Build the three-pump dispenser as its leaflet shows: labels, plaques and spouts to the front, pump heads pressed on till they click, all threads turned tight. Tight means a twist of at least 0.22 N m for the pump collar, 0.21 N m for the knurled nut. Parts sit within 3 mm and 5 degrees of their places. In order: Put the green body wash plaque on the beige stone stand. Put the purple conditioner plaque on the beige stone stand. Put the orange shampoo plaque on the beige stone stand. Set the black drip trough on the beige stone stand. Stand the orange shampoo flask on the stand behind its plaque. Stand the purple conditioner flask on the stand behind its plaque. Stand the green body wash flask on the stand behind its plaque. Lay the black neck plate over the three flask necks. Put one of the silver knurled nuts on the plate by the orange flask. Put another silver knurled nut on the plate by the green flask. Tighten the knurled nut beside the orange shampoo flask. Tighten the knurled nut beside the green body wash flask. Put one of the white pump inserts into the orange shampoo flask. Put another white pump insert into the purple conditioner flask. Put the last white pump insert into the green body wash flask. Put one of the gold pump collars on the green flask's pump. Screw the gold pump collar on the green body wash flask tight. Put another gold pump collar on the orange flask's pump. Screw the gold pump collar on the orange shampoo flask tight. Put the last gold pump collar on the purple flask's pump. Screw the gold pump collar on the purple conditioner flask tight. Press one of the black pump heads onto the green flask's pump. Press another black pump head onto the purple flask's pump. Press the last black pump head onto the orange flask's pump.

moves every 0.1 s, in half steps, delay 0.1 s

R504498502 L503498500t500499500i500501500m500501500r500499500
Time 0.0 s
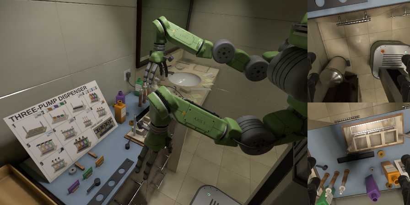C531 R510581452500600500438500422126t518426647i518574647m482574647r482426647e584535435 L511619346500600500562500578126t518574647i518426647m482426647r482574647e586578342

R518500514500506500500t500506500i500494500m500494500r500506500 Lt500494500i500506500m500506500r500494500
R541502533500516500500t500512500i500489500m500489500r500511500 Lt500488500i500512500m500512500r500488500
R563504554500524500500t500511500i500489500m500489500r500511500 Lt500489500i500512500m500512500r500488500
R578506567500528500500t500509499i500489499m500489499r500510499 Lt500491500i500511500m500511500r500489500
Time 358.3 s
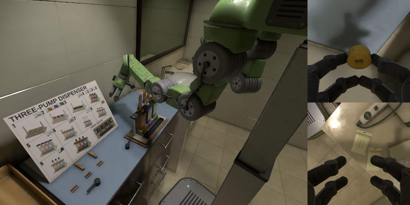C531 R597603540499600500468500595036t519474647i518526646m482527646r482474647e612565468 L449622464461592504489500401029t518523646i518478646m482494641r482507641e520575400

L565458470t500486495i500521493r500497499
L543472479497502497500i500520493m500502499
L519488491
Lt500489497i500516495m500499501r500501501
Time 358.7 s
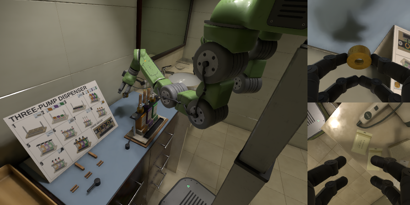C531 R597603539499600500468500595036t519474647i518526646m482527646r482474647e612565468 L463613459461592505486500401029t518523646i518478646m482494641r482507641e528575394

Lt500494499i500509498m500493503r500507503
Lt500495499i500507498m500491503r500509503
L502498496
L503498494t500495498i500506498
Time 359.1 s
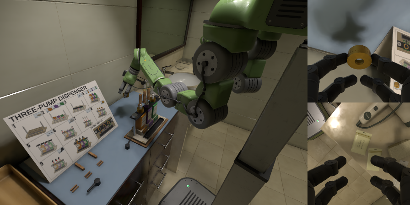C531 R597603540499600500468500595036t519474647i518526646m482527646r482474647e612566468 L463613459462592505486499401030t518524646i518477646m482489643r482512643e528575394

L503498494t500494498i500509498m500500499r500501500
L502498496t500493498r500499500
Lt500491498i500512497m500504499r500496499
hold
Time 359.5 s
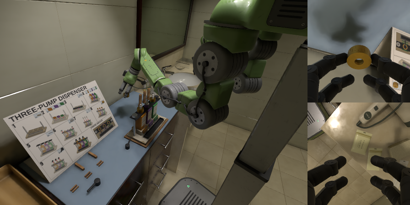C531 R597603539499600500468500595036t519474647i518526646m482527646r482474647e612566468 L464612459462592505486499401030t518523646i518477646m482486643r482515644e529575394

hold
B500501501
B499508510
Lt500493498i500511497m500498501r500501501 B497521527
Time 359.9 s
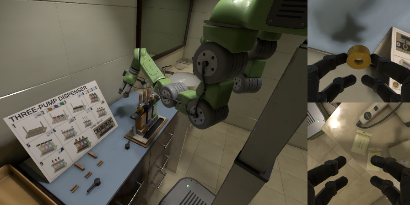C531 R597603540499600500468500595036t519474647i518526646m482527646r482474647e612566468 L464612459462592505486499401030t518523646i518477646m482489643r482512643e528575393

Lt500494498i500510497r500502501 B495535545
Li500509498m500497501r500503501 B493544556
B492548560
L499498490503500500500 B492546558
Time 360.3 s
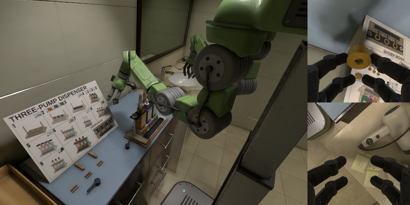C531 R571604528499600500457500590036t519474647i518526646m482527646r482474647e594565457 L448612432461592499498499400030t518523646i518477646m482487644r482513644e520575374

Li500510497r500499500 B494537548
Lt500493498i500511497m500501500 B496524533
Lm500502500 B498510514
hold
